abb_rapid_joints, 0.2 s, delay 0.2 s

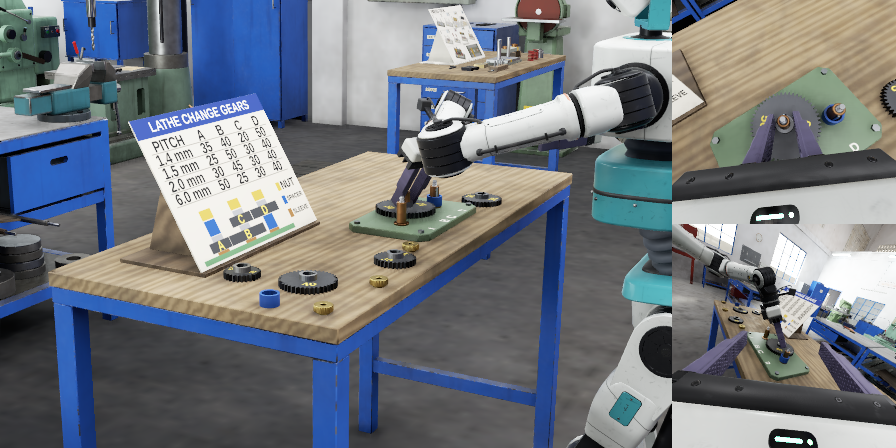R joints -13 6 35 137 96 -84 117, 367 -179 1035, 56 82 -7, 81 -54 22, 128. L joints 71 30 -79 105 -131 73 51, 555 37 910, 51 -24 -82, -42 -91 0, 32. Torso joints 359. Base. Camera -395 2007 1441, 48 -84 -26, -87 -50 0
T_ROB_R: MoveAbsJ [-12.8,6.4,35.5,136.8,96.3,-84.2,117.0], vmax, fine, tool0;
T_ROB_R: g_MoveTo 128.0;
T_ROB_L: MoveAbsJ [71.2,29.9,-78.6,105.2,-131.4,72.7,50.9], vmax, fine, tool0;
T_ROB_L: g_MoveTo 31.7;
Set_torso [359.4];
Set_base [0.0,0.0,0.0];

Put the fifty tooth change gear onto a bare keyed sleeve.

T_ROB_L: MoveAbsJ [71.2,29.9,-78.6,105.0,-131.4,72.7,50.8], vmax, fine, tool0;
T_ROB_L: g_MoveTo 54.4;
